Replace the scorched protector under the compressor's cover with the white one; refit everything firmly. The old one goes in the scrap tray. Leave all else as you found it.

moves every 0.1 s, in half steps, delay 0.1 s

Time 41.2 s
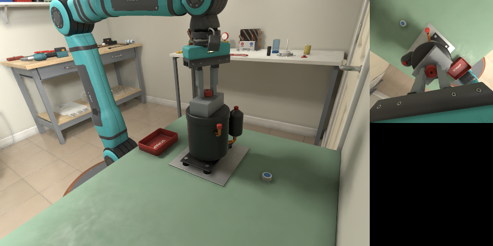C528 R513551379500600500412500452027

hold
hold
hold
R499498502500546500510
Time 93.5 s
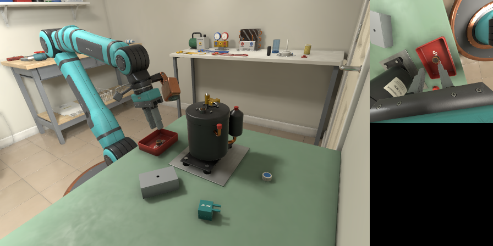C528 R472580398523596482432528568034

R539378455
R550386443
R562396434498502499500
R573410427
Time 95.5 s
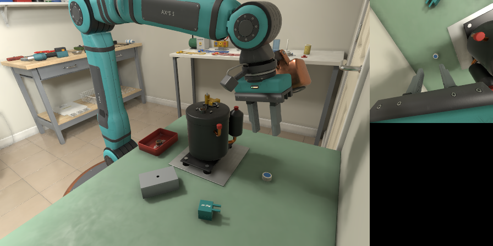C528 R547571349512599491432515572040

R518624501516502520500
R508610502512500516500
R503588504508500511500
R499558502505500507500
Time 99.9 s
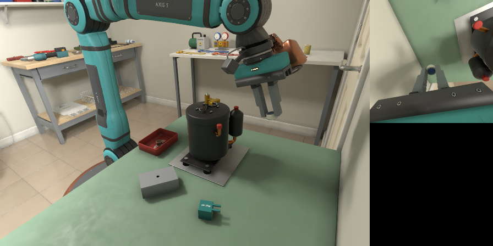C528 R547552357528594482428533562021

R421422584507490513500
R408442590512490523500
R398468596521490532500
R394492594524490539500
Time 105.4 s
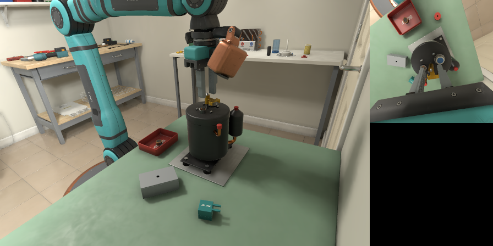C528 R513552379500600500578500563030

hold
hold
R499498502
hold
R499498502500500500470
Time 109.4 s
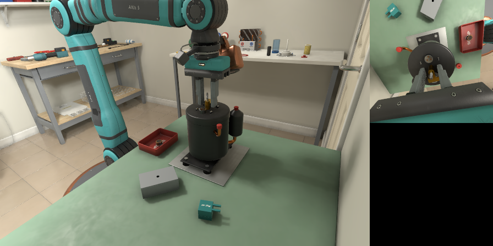C528 R513557379500600500417500555030

R498426492499504497500
R498438467495512493500
R496458438490520485500
R494486405482534474500
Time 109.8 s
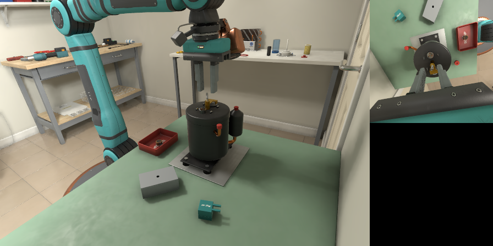C528 R513546376503600498419503559030

R492510383477544464506
R490532375478554465500
R488550374484560471508
R488566379494566478500
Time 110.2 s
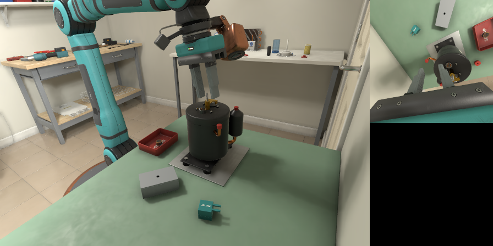C528 R512548357519597484440524576042

R486576386501568482504
R484586397506568485500
R484596406510566490500
R485606420520564502500
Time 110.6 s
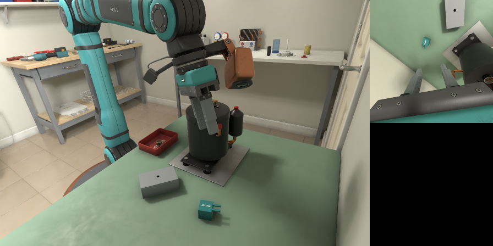C528 R510561337521595478477527594046

R484614434530560512500
R484618454537554521500
R487614470537546523500
R490594485529534518500
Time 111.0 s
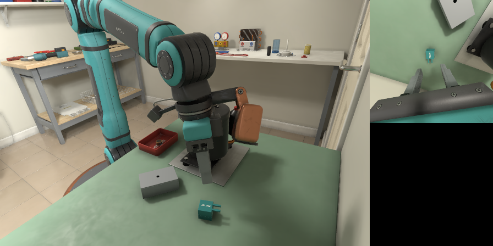C528 R508581326508599490511509599046

R494572494518524513500
R495540502
hold
hold
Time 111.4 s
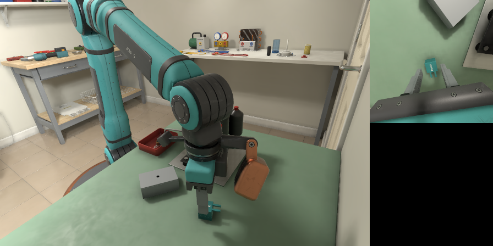C528 R507594325500600500524500597046

R499498502
hold
R499500502
R499510502
R499522502
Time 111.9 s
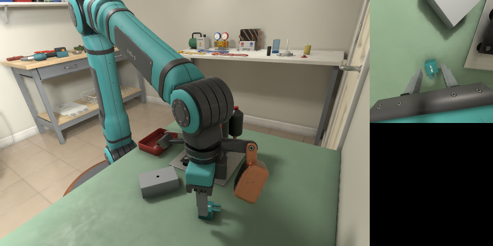C528 R507594325500600500524500597046

R499530502
R499530502
R499520502
hold
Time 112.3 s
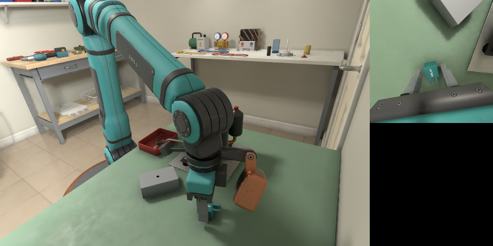C528 R507600325500600500524500597046

hold
hold
R499498502500500500460
R499498502500500500460
R499498502500500500460
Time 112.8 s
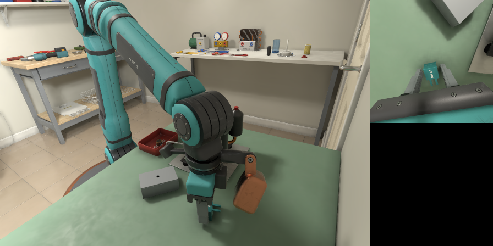C528 R507600325500600500524500597031

R499496502500500500490
R499496502500500500490
R499496502500500500490
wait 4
R499476502498498499500
R499452502495494497500
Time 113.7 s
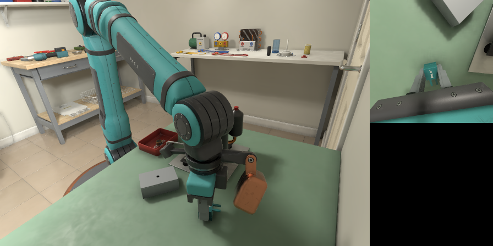C528 R507599324500600500524500597029

R499418502485482489500
R501394503475470484500
R502376508463458479500
R505370516457450478500
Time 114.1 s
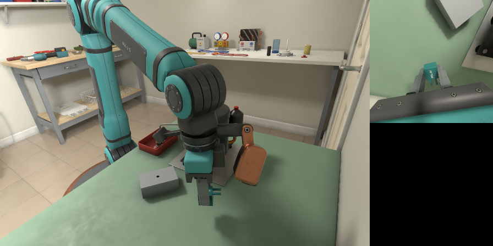C528 R507583325509599488509511599029

R504372534462442486500
R503378552472438496500
R503388573483436506500
R504398587489436512500
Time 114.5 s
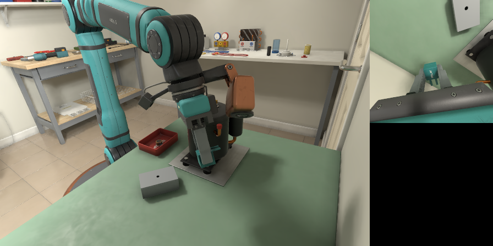C528 R508562332520595476475529592029

R502410602494434515500
R502424611499436518500
R502436623511438525500
R501448629523442533500
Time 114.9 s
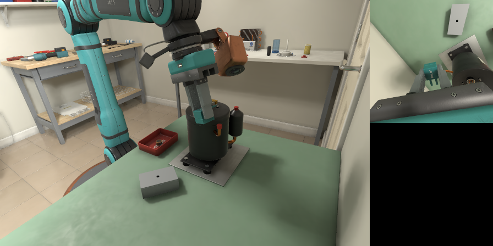C528 R509548351519596481439526575029

R501462625528450536500
R501478613525460533500
R500500585519474522500
R500520557511484513500
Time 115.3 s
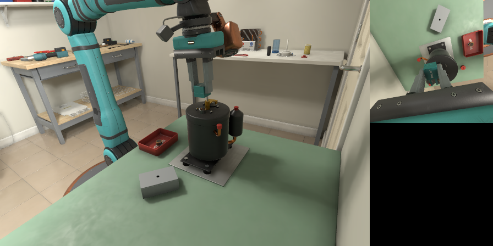C528 R509544370503600497418504557029

R499538530506492506500
R499544513
R498532503
hold
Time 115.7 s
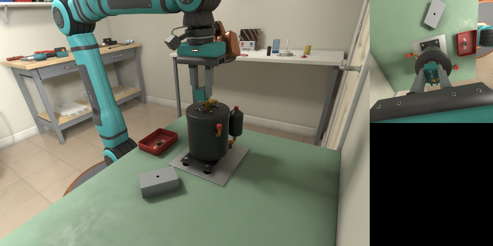C528 R510551374500600500416500555029

hold
hold
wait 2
R499512502
R498524503
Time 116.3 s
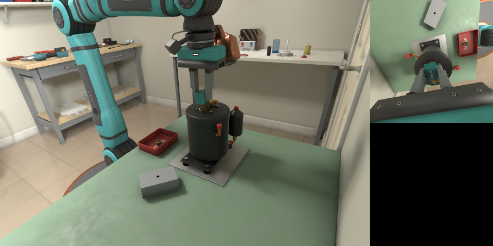C528 R510552374500600500416500555029

R496532503
R497530501
R497526501
R499526502
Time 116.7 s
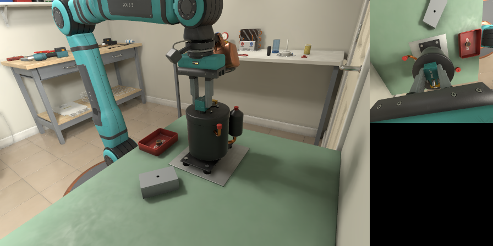C528 R509557374500600500416500555029

R499526502
R499530502
R499536502
R499536502
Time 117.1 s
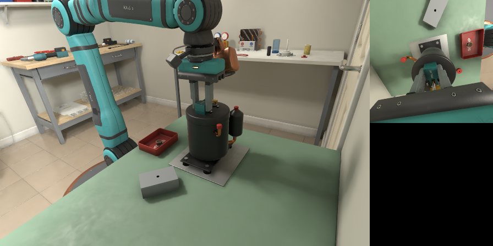C528 R509559374501600500416501555029

R499524502
R499510502
R499502502
R499494502
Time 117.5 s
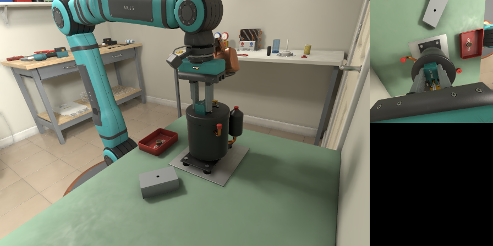C528 R509559374500600500416500555029

R499492502
hold
hold
R499496502
R499498502500500500517
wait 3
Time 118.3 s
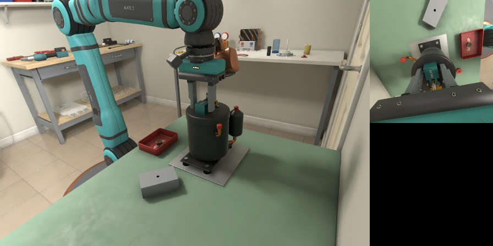C528 R509559374500600500416500555046

R499494502
R499476502
R497454501
R496434500499504497500
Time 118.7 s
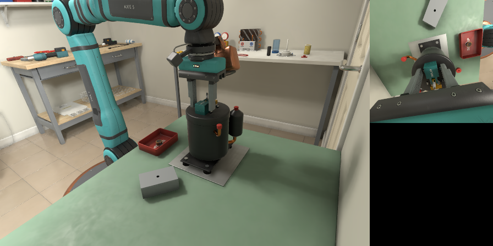C528 R510556374500600500416500555046

R490428497497512496500
R478440483492526491500
R461464467487542483505
R447492452482558474500
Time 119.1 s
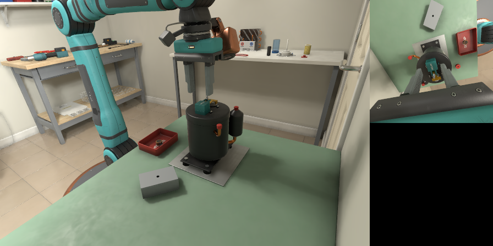C528 R507546371505600496424506565051

R439514445480572466513
R439532445485582466500
R441542450493588468516
R443548454500592475500
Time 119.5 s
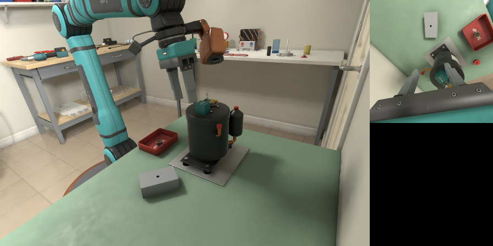C528 R496550362518597482464524590080

R446554458507594479516
R450556463513594482500
R452562466514594483511
R456566468514594483500
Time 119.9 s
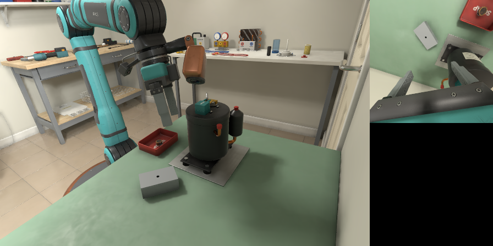C528 R488560355518596478521518596107

R459570470513592482503
R462576474512592484500
R464580478511592488500
R470588481508590491500
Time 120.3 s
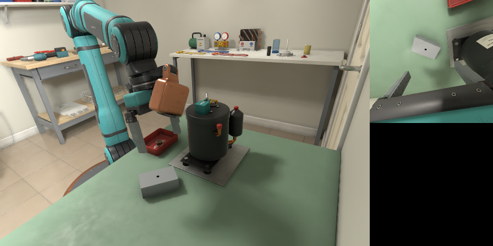C528 R481573350515596476570507571110

R474592485503584490500
R482584492500568491500
R489568496498550492500
R495542497498528495500
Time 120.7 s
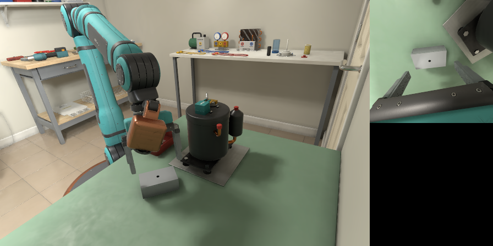C528 R478588348509596472594501534110

hold
hold
hold
hold
R497510501
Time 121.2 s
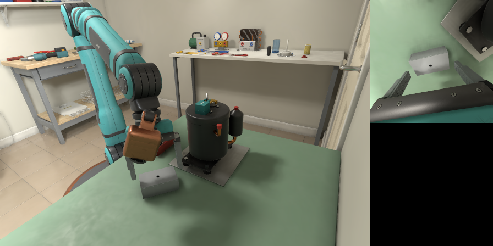C528 R478590347509596472596500529110

R497522501
R497530501
R498532499
R497530501
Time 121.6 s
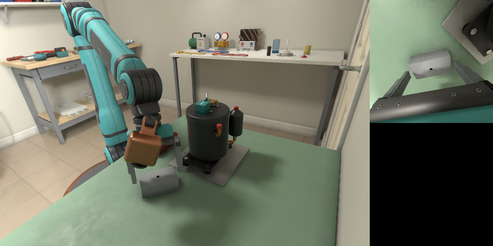C528 R478595347509596472596500529110

R497526501
R497516501
hold
R499500502
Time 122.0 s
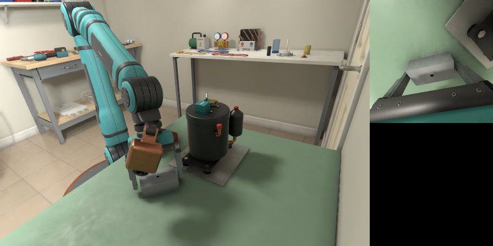C528 R478599347509596472596500529110

hold
R499498502500500500480
hold
hold
hold
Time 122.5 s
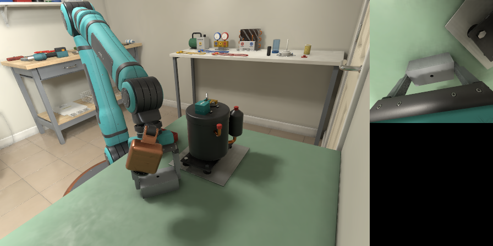C528 R478599347509596472596500529095

hold
R499498502500500500494
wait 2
R498476499500498500500
R500450500500496500500
R499414502501490498500
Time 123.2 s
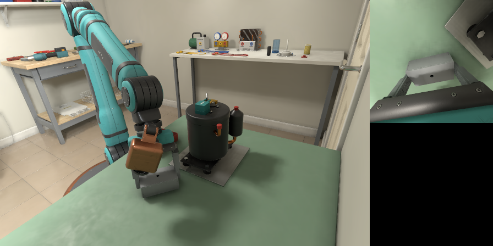C528 R478596347509596472595500530095

R503390504503484495500
R503372506503478495500
R508366509502474497500
R513364514500470500500
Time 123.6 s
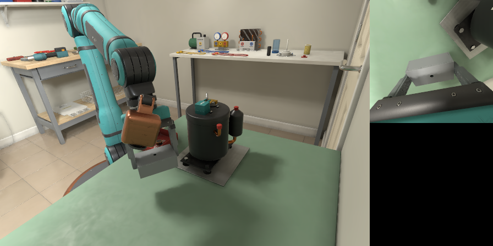C528 R479575348514596474591498541095

R520364521499468502500
R531370531498466503500
R544380543498466503500
R560394557497466501500
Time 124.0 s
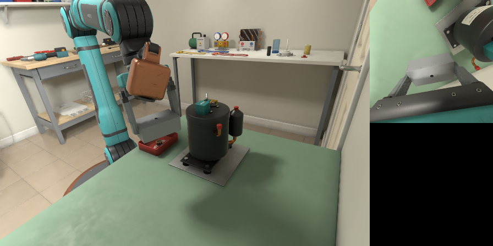C528 R484553353517596476581500558095

R572410568499466502500
R585430578500466500500
R595452584501468498500
R600474588502472497500
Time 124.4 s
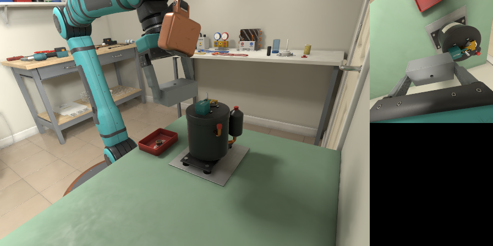C528 R498540365520596479568502573095

R597496585502474497500
R578522569501480498500
R555542549501486498500
R528554527
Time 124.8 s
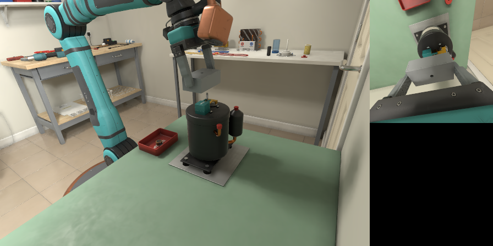C528 R512542377523596482558501582095

R511554513
R501536503
R497518501
hold
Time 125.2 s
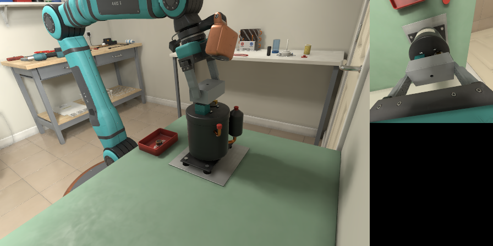C528 R514549379524596483557500582095

hold
hold
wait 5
R498512499500498500500
R497522498
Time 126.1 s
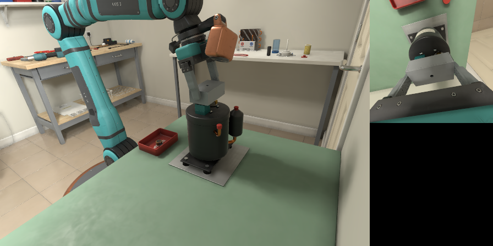C528 R514550379524596483557500582095

R497528498500498500500
R497524501500498500500
R497520501
R497520501
